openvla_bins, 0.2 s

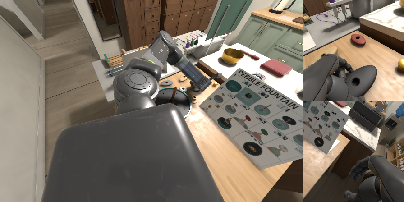R 426 387 103, -8 45 89, 82 -48 31, 30, tips 15 24 124, 24 69 125, 6 70 125, -10 40 66, -22 40 60. L 369 -111 778, 46 41 79, 21 82 -54, 38, tips 15 -10 125, 15 -83 126, 6 -44 74, -10 -40 66, -21 -39 60. Base. Head 75 56. Camera 604, 0 -55 -83

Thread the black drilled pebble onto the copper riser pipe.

128 128 128 128 128 128 80 128 128 128 128 128 128 128 128 128 128 128 128 128 128 128 128 128 128 128 128 128 54 129 116 126 129 139 126 128 128 126 128 128 126 128 128 126 128 128 128 128 128
